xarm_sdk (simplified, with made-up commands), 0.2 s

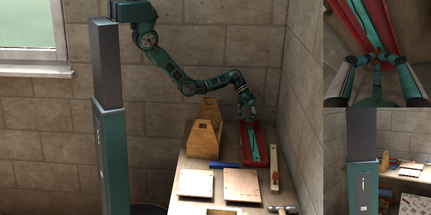R 615 -120 80, 22 -9 -97, -6 99 -11, 10, tips 0 -14 152, 10 6 152, -12 7 152. Base. Camera -508 -1660 921, 34 86 -38, 93 -38 -1
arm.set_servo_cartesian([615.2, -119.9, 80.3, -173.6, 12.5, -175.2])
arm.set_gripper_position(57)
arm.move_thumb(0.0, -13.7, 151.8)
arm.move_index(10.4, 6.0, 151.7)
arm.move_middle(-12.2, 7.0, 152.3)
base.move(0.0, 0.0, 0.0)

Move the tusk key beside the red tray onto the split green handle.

arm.set_servo_cartesian([614.6, -119.4, 75.8, -173.1, 12.2, -175.4])
arm.set_gripper_position(0)
arm.move_thumb(-0.5, -7.7, 149.3)
arm.move_index(3.4, 4.0, 148.7)
arm.move_middle(-3.2, 1.0, 147.3)
base.move(0.1, 0.0, 0.0)
